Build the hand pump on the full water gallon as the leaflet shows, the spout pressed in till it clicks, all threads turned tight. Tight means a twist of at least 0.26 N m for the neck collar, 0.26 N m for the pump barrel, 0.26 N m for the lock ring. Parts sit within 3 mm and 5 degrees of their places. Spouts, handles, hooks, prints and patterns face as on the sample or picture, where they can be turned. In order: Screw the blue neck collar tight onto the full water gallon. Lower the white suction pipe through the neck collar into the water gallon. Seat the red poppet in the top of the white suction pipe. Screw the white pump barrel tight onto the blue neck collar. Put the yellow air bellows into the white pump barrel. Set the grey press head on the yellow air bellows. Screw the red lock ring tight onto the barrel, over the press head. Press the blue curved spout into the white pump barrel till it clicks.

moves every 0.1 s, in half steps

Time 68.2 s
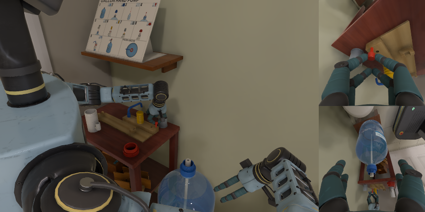C528 R562638370469584545417500444112t519434631i519566631m481566631r481434631e542574280 L497633471489589544403500477012t519513631i519484631m481493629r481507629e426588444

L613500391502582499500t500495498i500508497m500501499r500499499
L610504384500584497500t500494498i500510497m500503499r500496499e551506481
L603508379499586498500t500492497i499512495m500506498r500494498e546504481
L593514372499590498500t500491496i499514494m500507497r500493497
L583518366499592498500i499515494m500508496r500492496
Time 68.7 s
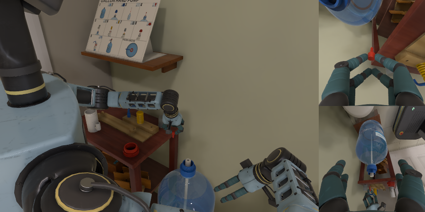C528 R563638370469584545417500444112t519434631i519566631m481566631r481434631e542574280 L519634448515589543406500534011t519512631i519485631m481494628r481506628e435589440

L574522364497592500500t500491496i499515494
L566522367497590500500
L553520385498576501500t500490496i499516493m500508496r500492496
L539516411500560500500i499516493
L522510444500538500500
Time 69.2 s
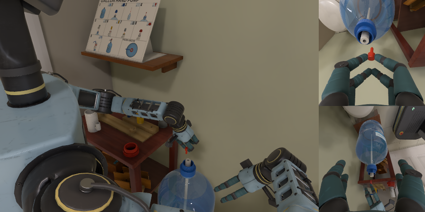C528 R563638370469584545417500444112t519434631i519566631m481566631r481434631e542574280 L532638423535589528439499579011t519512630i519485631m481494628r481506628e441591436

hold
Lt500494498i499511496m500504499r500496499
Lt500496499i499507498m500500501r500500501
Li499507498
Li499507498
Lt500496499i499507498m500500499r500500499
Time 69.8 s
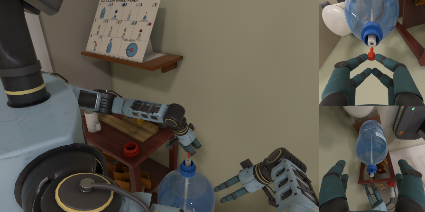C528 R563638370469584545417500444112t519434631i519566631m481566631r481434631e542574280 L534639420538589525446499584012t519513631i519484631m481493630r481507629e442592435

Li499506498r500501500
L497500502t500497499i499505498m500499500
Li499505498
Li499505498
Li499505498
Li499505499
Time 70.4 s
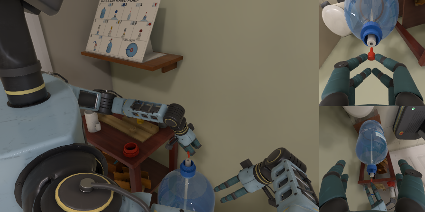C528 R563638370469584545417500444112t519434631i519566631m481566631r481434631e542574280 L534639420538589525446500584013t519513631i519484631m481492629r481508629e442592436

Li499506499
Li499506499
L497502500i499506498
L497506500498500501500i499506498
L496510498i499505498
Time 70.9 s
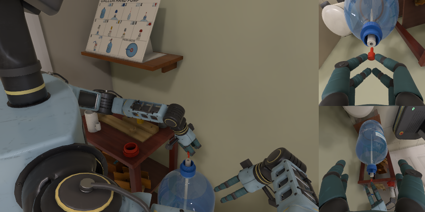C528 R563638370469584545417500444112t519434631i519566631m481566631r481434631e542574280 L534640420538589525446500584012t519513631i519484631m481492629r481508629e442592436

L496512498496500501500i499505498
L496512498i499505498
L497512500i499505498
Li498505498
L497506500i498505498
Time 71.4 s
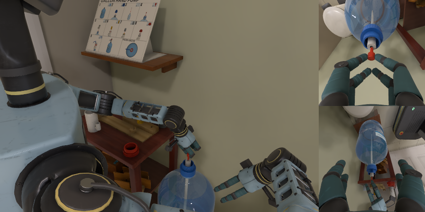C528 R562638370469584545417500444112t519434631i519566631m481566631r481434631e542574280 L534642420537590523446501584013t519513631i519484631m481492629r481508629e441592435

L499504498i498505499
L497506500i498506499
Li498506499
L497508500i498506498
L497510500i498505498
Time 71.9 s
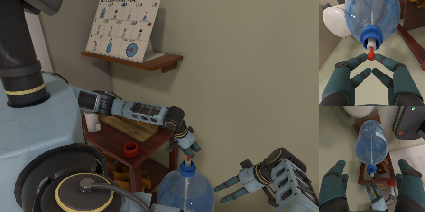C528 R563638370469584545417500444112t519434631i519566631m481566631r481434631e542574280 L533643420537590523446501584013t519513631i519484632m481492629r481508629e441593435

L499512498i498505498
L499510498i498505498
L499510498i498505498
L497510500i498505498
L497512500i498505498
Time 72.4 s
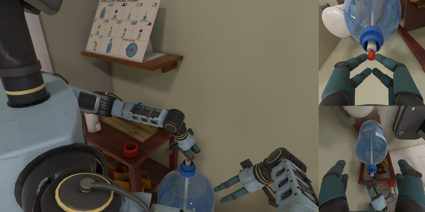C528 R563638370469584545417500444112t519434631i519566631m481566631r481434631e542574280 L534646420537590523446501584013t519513631i519484631m481492629r481508629e441594434

L497512500i498505499
L498512501i498505499
L498510501i498506499
Li498506498
Li498505498
